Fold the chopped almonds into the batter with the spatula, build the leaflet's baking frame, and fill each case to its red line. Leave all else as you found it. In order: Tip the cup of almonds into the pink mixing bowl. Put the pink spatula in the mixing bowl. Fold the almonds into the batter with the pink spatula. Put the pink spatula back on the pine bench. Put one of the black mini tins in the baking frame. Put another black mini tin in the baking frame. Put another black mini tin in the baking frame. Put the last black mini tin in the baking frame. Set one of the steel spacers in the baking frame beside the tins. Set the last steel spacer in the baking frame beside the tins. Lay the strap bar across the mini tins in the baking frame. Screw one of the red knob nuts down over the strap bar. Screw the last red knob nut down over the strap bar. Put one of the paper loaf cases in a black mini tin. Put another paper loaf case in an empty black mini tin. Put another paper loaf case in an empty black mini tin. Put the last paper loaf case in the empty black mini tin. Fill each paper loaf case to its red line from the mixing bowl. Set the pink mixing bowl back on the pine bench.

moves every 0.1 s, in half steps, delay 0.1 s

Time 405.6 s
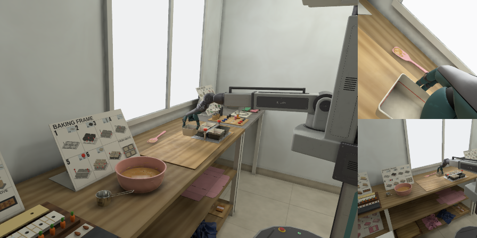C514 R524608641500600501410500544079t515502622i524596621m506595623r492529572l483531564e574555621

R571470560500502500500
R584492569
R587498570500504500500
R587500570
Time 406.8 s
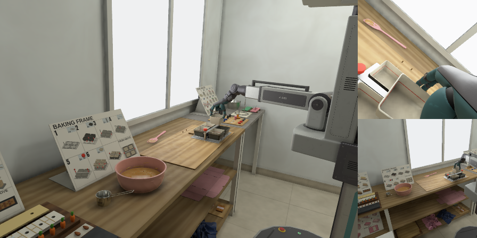C514 R577602682500600500412500548079t515502622i524596621m506595623r492529572l483531564e620552654

R543546537
R520562520500502500500
R508562507
R503552501
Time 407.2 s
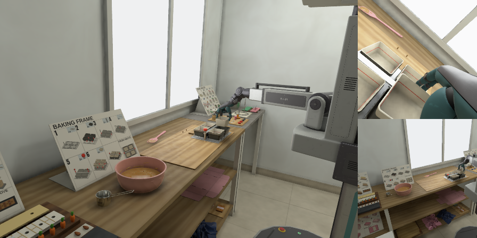C514 R586612689500600500413500549079t515502622i524596621m506595623r492529572l483531564e625561658

R500536500
R498520501
R498508501
hold
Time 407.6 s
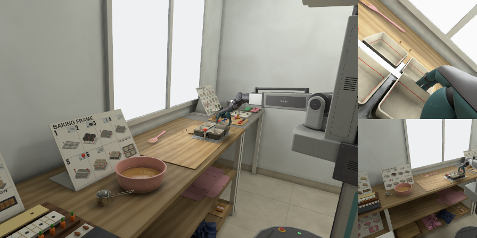C514 R586618689500600501413500549079t515502622i524596621m506595623r492529572l483531564e625565658

hold
hold
hold
hold
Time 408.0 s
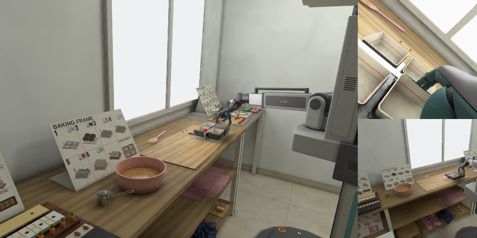C514 R586618689500600501413500549079t515502622i524596621m506595623r492529572l483531564e625565658

R498500501
hold
hold
hold
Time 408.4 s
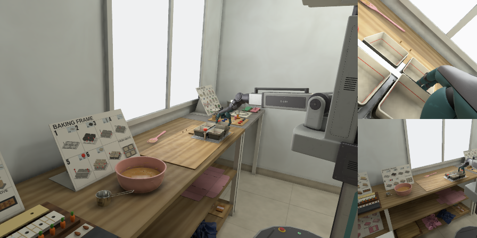C514 R586618689500600501413500549079t515502622i524596621m506595623r492529572l483531564e625565658

R500510500501500502500
R503520501503498503500
R501520502
R501516502
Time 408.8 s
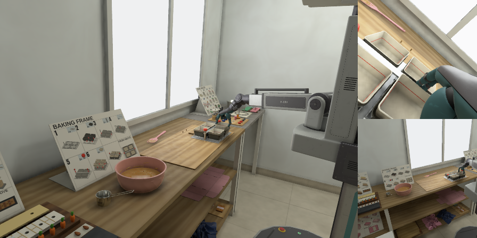C514 R586621689499600502413498549079t515502622i524596621m506595623r492529572l483531564e625568657

R498510501
hold
hold
hold
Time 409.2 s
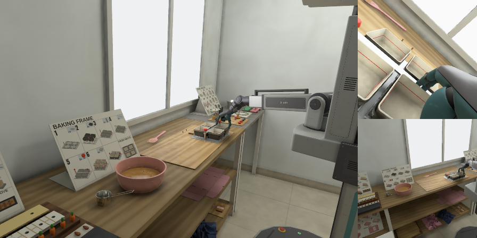C514 R586623689499600502412498548079t515502622i524596621m506595623r492529572l483531564e625569657

Rt500502500i500499500m500499500
R501498502t500501500i500501500m500501500r500501500
R501496502t500499500r500500501
R500494500r500499500
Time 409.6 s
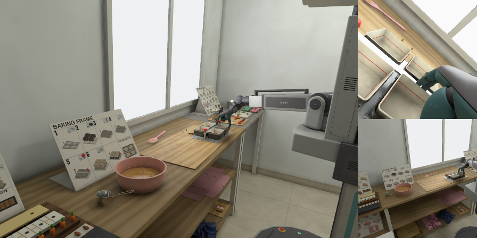C514 R586623689499600502412498548080t515502622i524597621m506596623r492530572l483531564e626569657

R498482501t500498500i500501500m500501500r500500499
R498470501t500498500r500500499
R501470502t500495500i500504499m500505500
R501478502t500492500i500506498m500508500r500501503l500500502
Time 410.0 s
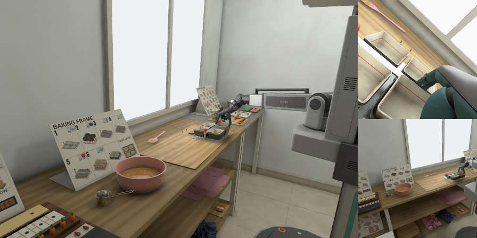C514 R586618689499600502413498548084t515499622i524599621m506597623r492530572l483531564e626565657

Rt500494500i500504498m500506500l500500504
R498496501t500497500i500501500m500502500r500501503l500500504
Rm500499500r499501503l500500504
Ri500498501l500501502
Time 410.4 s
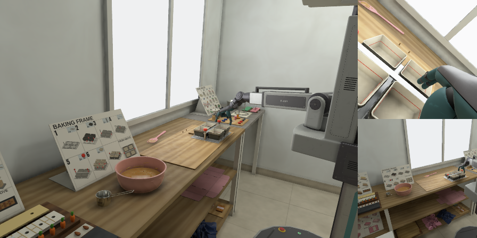C514 R586616689499600502412498548093t515493622i524603619m506604623r492531576l483531567e626564657

Rm500499500l500501502
Ri500499500r500500502
Rt500499500i499501500m499500500r499503514l500501505
Rt500498500i498502499m499501500r497521534l496512524
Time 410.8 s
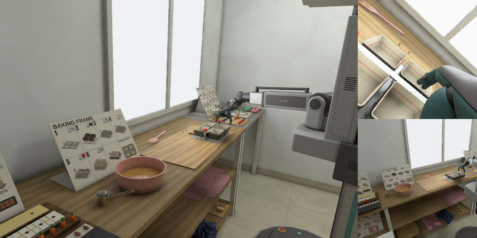C514 R586616689499600502412498548093t515493622i524601620m506603623r491531579l482532569e626564657

Rt500497500i498502499m498502500r496555541l491538535
Rr497566528l490561525
Rm499502500r499552509l491554508
R501500502r501525498l497533496
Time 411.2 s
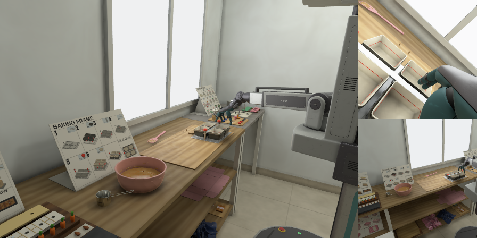C514 R586616689499600502412498548093t515490622i522603619m504604623r487588623l472577605e626564657

Rr501510497l500515494
R500498500t500502500i500499500m500498500r500503498l502505498
R497478497498502501500t500506500i500495501m500495500r500498499l501499501
R491460489498504501500t500509500i500493502m500491500r500493500l501494503
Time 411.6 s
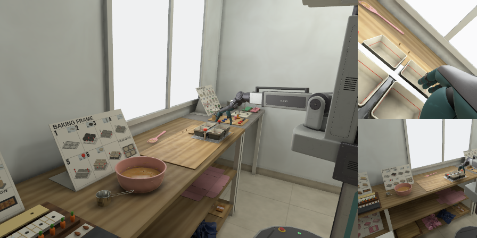C514 R586615689499600502412498548093t515490622i522603619m504605623r488604620l471600599e626563657

R474460461494512501500t500511500i500491503m500490500r500490500l500493503
R454470433487518501500t500511500i500492502m500489500r500489500l500492503
R444484416485522500500t500505500i500492502m500495500r500496500l500495502
R442494412485526500500t500504500i500498501m500495500r500496500
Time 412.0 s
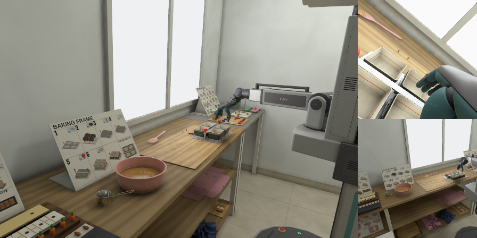C514 R580608681498600498417500555077t515502622i521594622m504594623r488594620l472592603e621557650

R440498413485526500500t500503500i500497501m500497500r500497500l500502500
R440500411483526501500t500504501i499495501m500499500l500499500
R440500411483526501500t501518499i499487501m500496500
R441500410483524501500t500500499i500499500m500499500l501500500
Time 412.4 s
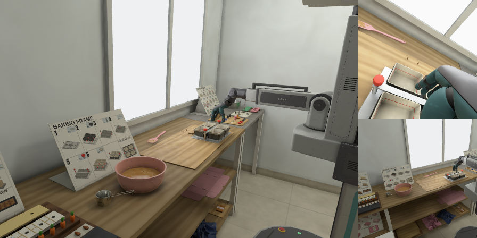C514 R566607659496599485431508572066t515507622i521587623m504589623r488589620l472590604e607555630

R442500412483524501500t500507499i500497500m500496500l501500500
R442502412483526501500t499491500i500506499m500501500l501498501
R442502412483526501500l500499500
R442500412483526501500t500494500
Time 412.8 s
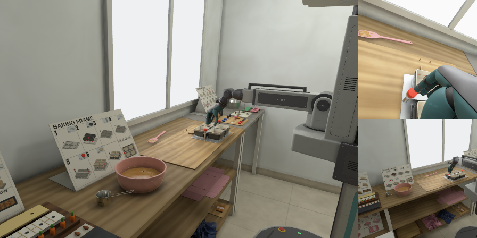C514 R554607639492597475445517582060t515511622i521585623m504587623r488589620l473589604e595554615

R442500412483526501500i500502500
R441500410483524501500l500499501
R442500412483524501500
R442500412483526501500
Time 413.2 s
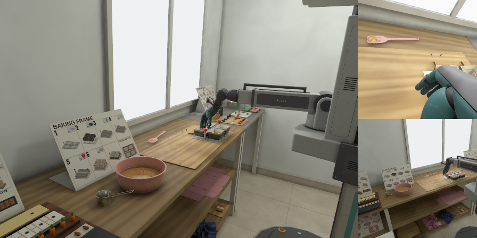C514 R543607621487594467459525588066t515507622i521588623m504588623r488589620l472589604e587554605

R442500412483526501500l500501500
R442500412483524501500
R443500414483524501500
R443500414483526501500
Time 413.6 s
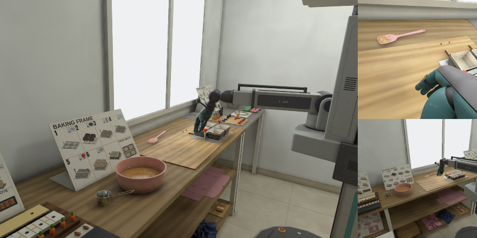C514 R528607599478589459478537590066t515507622i521588623m504588623r488589620l472589604e571553587

R442500412483526501500
R444500411483524501500
R444500411483524501500
R444500411483526501500
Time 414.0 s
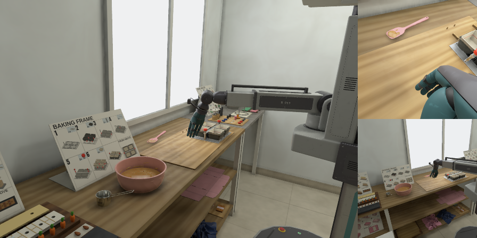C514 R516607579470583454495547588066t515507622i521588623m504588623r488589620l472589604e559553573

R441498410483526501500
R442498412483524501500
R444500411483524501500
R444500411483526501500
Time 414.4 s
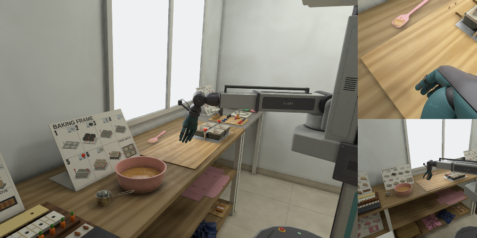C514 R504607562461578451510556582066t515507622i521588623m504588623r488589620l472589604e550553562

R444500411483526501500
R444500411486524502500
R443500409486524502500
R444500411483524501500
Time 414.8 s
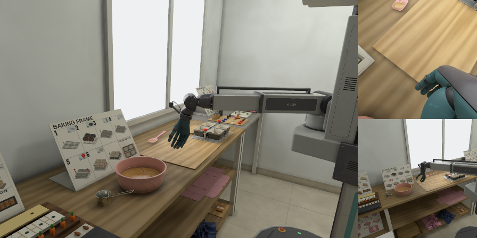C514 R490607539450572452526566571066t515507622i521588623m504588623r488589620l472589604e535553543

R447502417483524501500
R453504427485522500500
R469514451489514501500
R486522478
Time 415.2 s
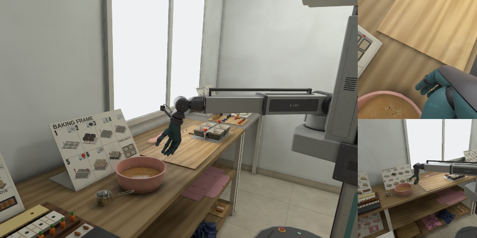C514 R479608522442566453537573558066t515507622i521588623m504588623r488589620l472589604e525555531

R496516495498502501500
hold
hold
hold
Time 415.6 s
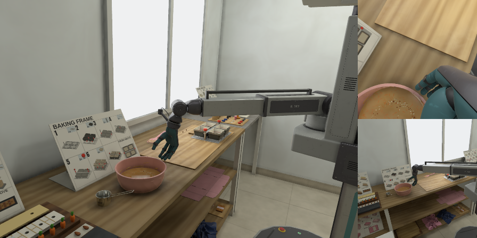C514 R478610520441566454537574556066t515507622i521588623m504588623r488589620l472589604e525557530

hold
hold
hold
hold
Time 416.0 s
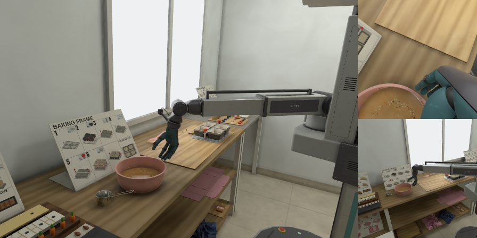C514 R478610520441566454537574556066t515507622i521588623m504588623r488589620l472589604e525557530

R502518504
R502536504500498500500
R503548503
R503552501
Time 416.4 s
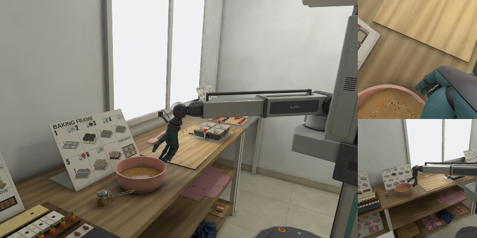C514 R478616520441566453537574557066t515507622i521588623m504588623r488589620l472589604e525562531

R499552498499500498500
R494548496
R493540494
R492526493
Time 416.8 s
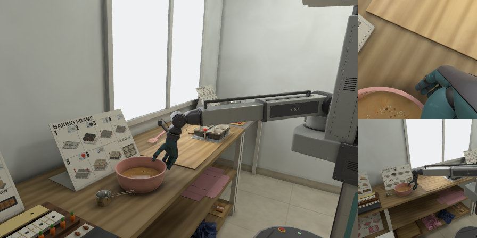C514 R478627519442566453537573557066t515507622i521588623m504588623r488589620l472589604e524571530

hold
R498502501
hold
hold
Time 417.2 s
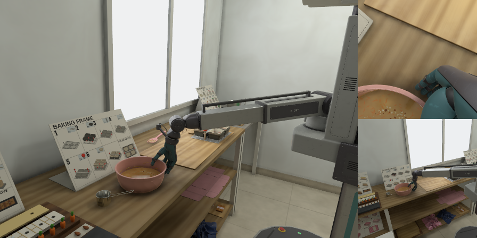C514 R477629518441566453537573557066t515507622i521588623m504588623r488589620l472589604e523573529

Rt500502500i500495500m500497500r500497500l500497501
Rt500504500i500494500m500495500r500496500l500496501
Ri500494500r500496500l500496501
Rt500503500i500494500m500495500r500496500l500497501
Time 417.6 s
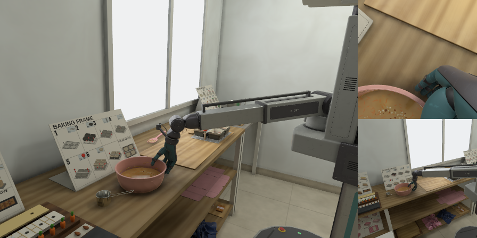C514 R477629518442566453537573557061t515509622i521584623m504586623r488587620l472587605e523573529

Rt500502500i500494500m500495500r500496500l500499500
Rt500502500i500494500m500495500r500496500
Rt500503500i500495500m500495500r500495500l500498501
Rt500504500i500495500m500495500r500495500l500499500
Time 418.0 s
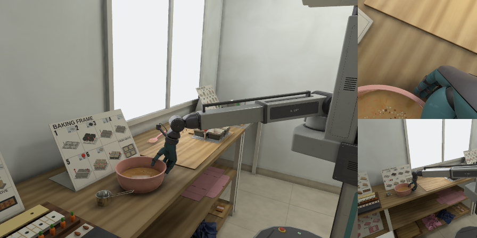C514 R477629518442566453537573557050t515513622i521576623m504579623r488581620l472584606e523573529

Rt500504500i500496500m500495500r500495500
Rt500504500i500496500m500495500r500495500l500497501
Ri500496500m500495500r500494500l500496501
Rt500503500i500496500m500495500r500494500l500495501
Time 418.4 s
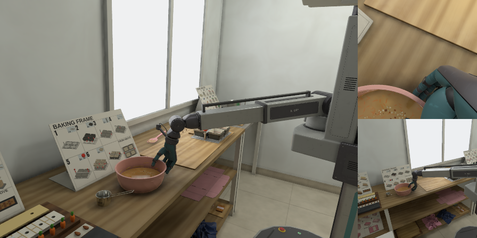C514 R477629518442566453537573557041t515517622i521572623m504574623r488576620l472582606e523573529

Rt500504500i501500500m500495500r500494500l500495501
Rt499504500i500501500m500495500r500494500l500495501
Rt499505500i500501500m500499500r500494500l500495501
Rt500505500r500494500l500495500
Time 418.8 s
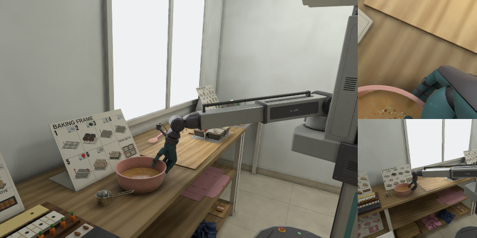C514 R477629518442566453537573557034t515521622i521571623m504569624r488567620l472575608e523573529

Rt500505500r500494500
Rt500505500r500494500l500496500
Rt500505500r500499500l500494500
Rt500505500l501494500
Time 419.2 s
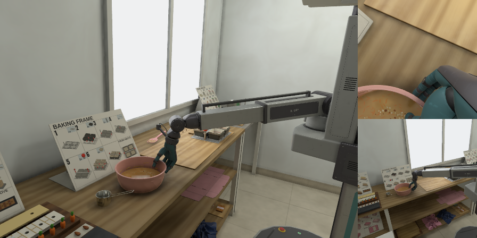C514 R477629518442566453537573557029t515527622i521571623m504570623r488562620l472570608e523573529

Rt500505500r500500499l501494500
Rt500504500l500495500
Rt500504500l500496500
Rt500504500l500495500
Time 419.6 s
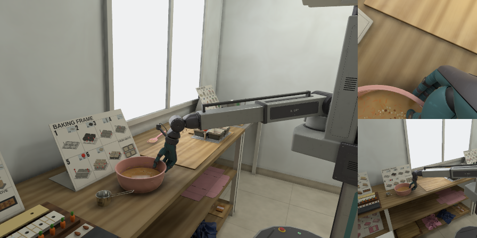C514 R477629518442566453537573557023t515532622i521571623m504570623r488563620l472562608e523573529

Rt500504500l500495500
Rt500504500l500495500
Rt500503500l500495499
Rt500504500
